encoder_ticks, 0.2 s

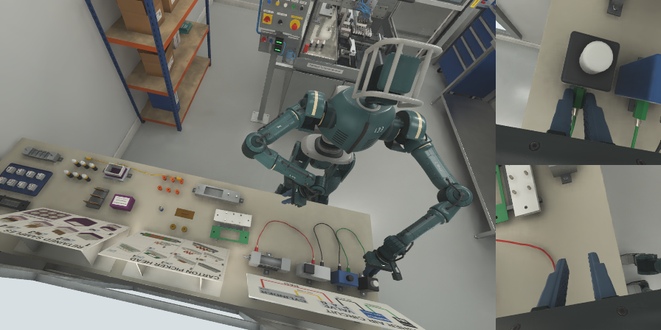R joints 90 43 -104 121 78 -103 -12, 365 -231 135, 0 -43 -90, -100 0 0, 27. L joints 86 33 -111 80 69 -50 -121, 602 187 55, 41 -3 -91, -1 -100 3, 15. Torso joints 496. Base. Camera 814 -429 1099, -52 0 -85, -18 98 10
3071,2532,866,3420,2935,872,1917,27,3022,2423,785,2958,2834,1474,669,15,496,0,0,2048

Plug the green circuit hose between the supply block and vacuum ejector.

3070,2530,866,3413,2935,874,1912,27,3015,2409,790,2922,2840,1487,650,0,496,0,0,2048
